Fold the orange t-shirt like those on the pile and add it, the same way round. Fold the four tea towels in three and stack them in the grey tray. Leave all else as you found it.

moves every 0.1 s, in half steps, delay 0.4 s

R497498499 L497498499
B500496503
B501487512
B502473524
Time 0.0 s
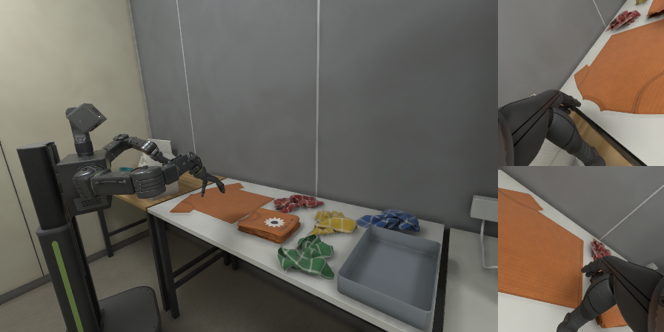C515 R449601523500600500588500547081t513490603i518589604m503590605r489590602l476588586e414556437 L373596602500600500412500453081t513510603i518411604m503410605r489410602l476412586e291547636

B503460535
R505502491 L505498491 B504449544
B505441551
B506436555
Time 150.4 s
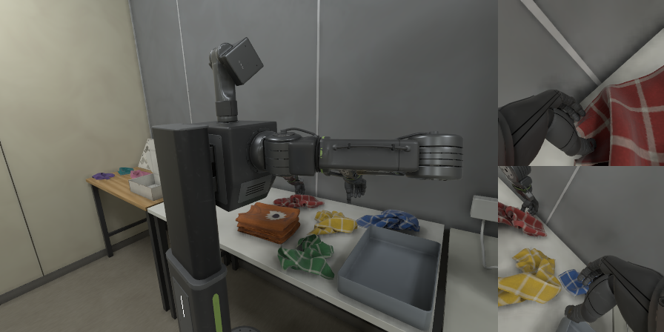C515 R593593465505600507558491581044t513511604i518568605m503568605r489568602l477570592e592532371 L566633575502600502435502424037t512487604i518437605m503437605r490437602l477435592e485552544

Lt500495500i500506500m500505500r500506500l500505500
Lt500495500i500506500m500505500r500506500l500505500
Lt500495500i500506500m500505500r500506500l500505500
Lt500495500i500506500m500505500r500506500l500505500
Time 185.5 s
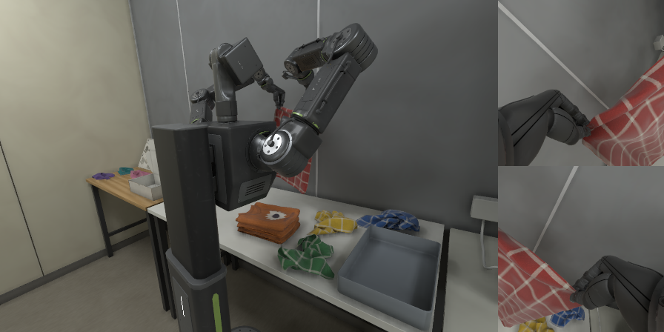C515 R567506504506599511586489549000t514530605i518542606m505542606r489538602l477540592e565471413 L539505559509599505411511456000t512469604i518460605m503459607r489462602l476460592e445493544

L499498494500500500500 B495505460
B494505451
B493506444
B493506438
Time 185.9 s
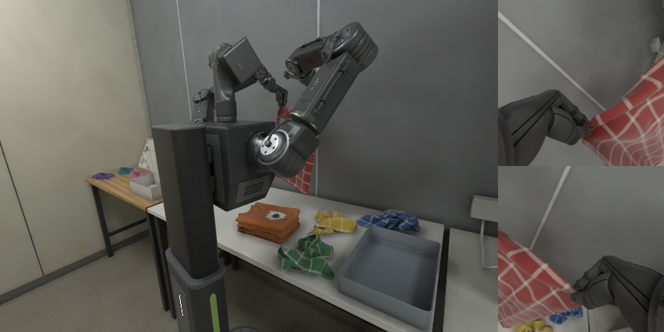C515 R569506500506599511588489546000t514530605i518542606m505542606r489538602l477540592e564471410 L543505556510599505409511459000t512469604i518460605m503459607r489462602l476460592e449493545

B492507432
B492507427
B491508423
B491509419
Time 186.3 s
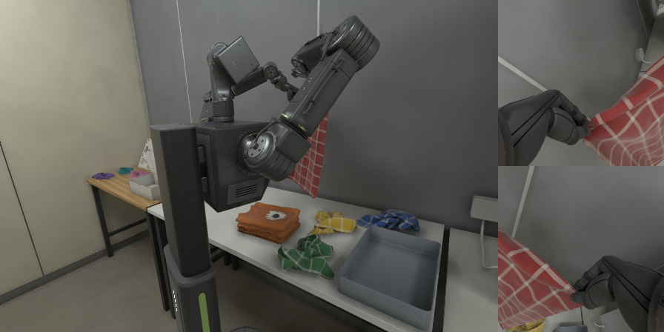C515 R576506484508599510594489532000t513530605i518542606m505543606r489538602l477540592e555471394 L559505543510599503404511474000t512469604i518460605m503459607r489462602l476460592e466493548

B490509416
B490509415
B490509415
B490509415
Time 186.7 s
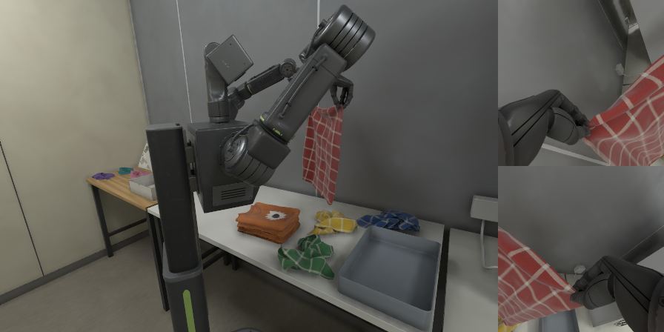C515 R581506461510599508599490510000t513530605i518542605m506543606r489538602l477540592e541471376 L578505522510599501401510495000t512469604i518460605m503459607r489462602l476460592e489493547

B490509416
B490508419
B491508422
B492508426
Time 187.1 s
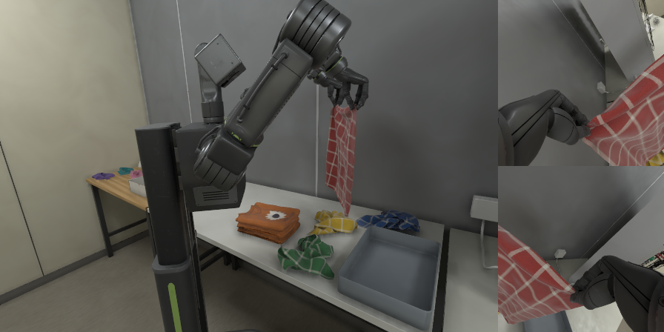C515 R581506437511599506599489489000t513530605i518542605m506543606r489538602l477540592e526471365 L591505497510599498402511517000t512469604i518460605m503459607r489462602l476460592e507493542

B492507431
B492506437
B493506443
B494505450
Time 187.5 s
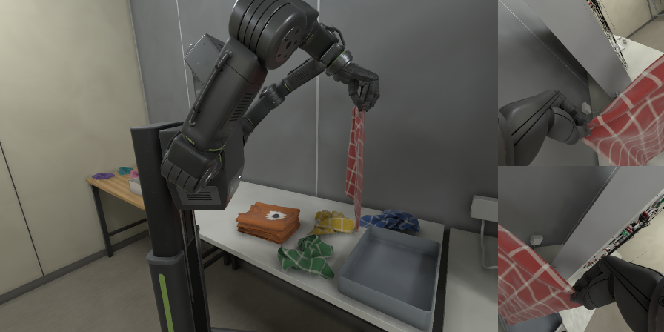C515 R574506408512599503592489463000t513530605i518542605m506543606r489538602l477540592e500471353 L600505464510599496410511542000t511469604i518460605m503459607r489462602l476460592e533493528

B495504458
B496503466
B497503475
L497498499 B498502483
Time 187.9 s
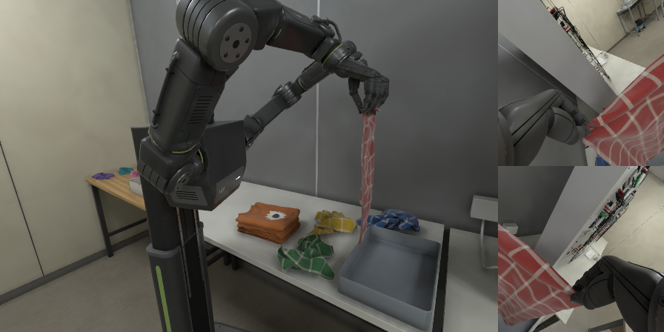C515 R565506390513599500584489447000t513530605i518542605m506543606r489538602l477540592e483471349 L601505441509599494419511558000t511468604i518460605m503459607r489462602l476460592e545493516

hold
hold
hold
hold
